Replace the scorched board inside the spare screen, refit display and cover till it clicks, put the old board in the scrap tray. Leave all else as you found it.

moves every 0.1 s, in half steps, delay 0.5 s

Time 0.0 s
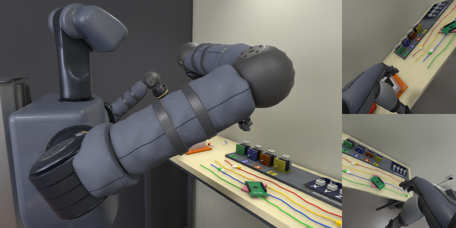C512 R541549439500600500598500520096t515488623i521606624m504606625r487607622l472604602e537508355 L509572538500600500402500480096t515512623i521394624m504394625r487393622l472396602e423574538

hold
R500496500 L500496500
R500486500e500486500 L500486500e500486500
R500472500e500472500 L500472500e500472500
R498460498e500462500 L498460498e500462500
R498452498e498456500 L498452498e502456502
R500450500e498454500 L500448500e502452502
R500454500e500456500 L500456500e500456500
R500456500e500458500 L500458500e500456500
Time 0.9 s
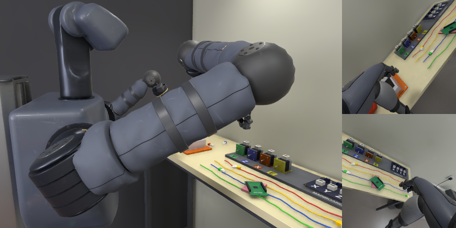C512 R541546439500600500598500520096t515488623i521606624m504606625r487607622l472604602e537507355 L509570538500600499402500480096t515512623i521394624m504394625r487393622l472396602e423572539

R500458500e500460500 L500458500e500458500
R500460500e500460500 L500458500e502458500
R500460498e500460500 L500460498e500460500
R500462498e500460500 L500460500e500460500
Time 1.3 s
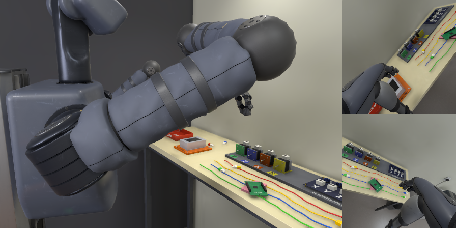C512 R540536439500600500598500520096t515488623i521606624m504606625r487607622l472604602e537498355 L509560538500600500402500480096t515512623i521394624m504394625r487393622l472396602e424563539

R500462500e500460500 L500462500e500462500
R500462500e500462500 L500462500e500462500
R500462500e500462500 L500462498e500462500
R500462500e500462500 L500462500e500462500
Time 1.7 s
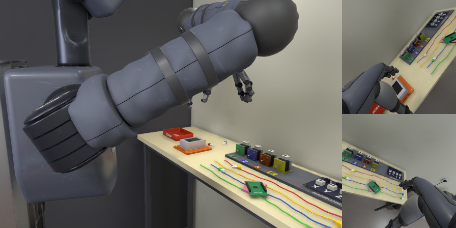C512 R540527439500600500598500520096t515488623i521606624m504606625r487607622l472604602e537489356 L509551538500600499402500480096t515512623i521394624m504394625r487393622l472396602e424553539

R500466500e502464500 L500466500e498466498
R500476500e504468500 L500476500e496474496
hold
hold
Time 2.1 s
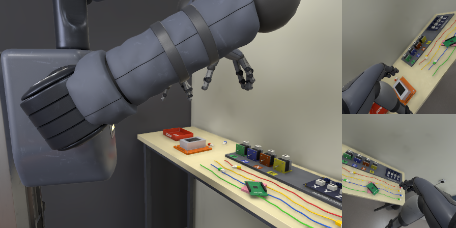C512 R540518439500600500598500520096t515488623i521606624m504606625r487607622l472604602e537480355 L509542538500600499402500480096t515512623i521394624m504394625r487393622l472396602e424545539

hold
hold
hold
hold
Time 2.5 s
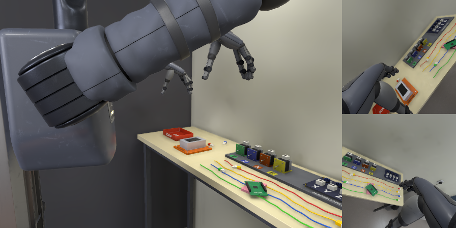C512 R541512439500600500598500520096t515488623i521606624m504606625r487607622l472604602e537472356 L509536538500600500402500480096t515512623i521394624m504394625r487393622l472396602e423537539

B501500505
B502500514
B504500525
L498500502 B506500536
B507500546
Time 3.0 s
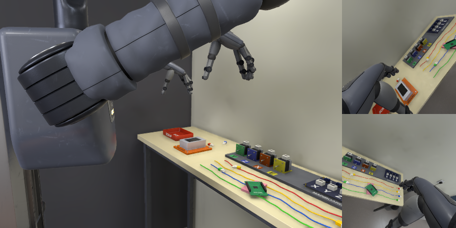C512 R541512439500600500598500520096t515488623i521606624m504606625r487607622l472604602e537472356 L509536538500600499402500480096t515512623i521394624m504394625r487393622l472396602e423537538

L498500502 B508500554
R498498502 B509501561
B511501568
B511501572
